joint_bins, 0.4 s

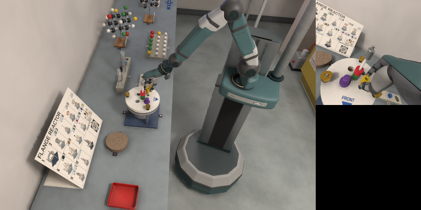R joints 71 24 126 -11 22, 253 -481 200, 24 -3 -97, 3 -100 4, 8, tips 15 30 124, 16 60 125, 7 45 63. Torso joints 700. Base. Camera 1177 -126 1173, -64 -20 -74, -35 93 5

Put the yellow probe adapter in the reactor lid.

128 137 128 119 128 0 128 128 128 128 128 128 128 128 128 128 128 128 128
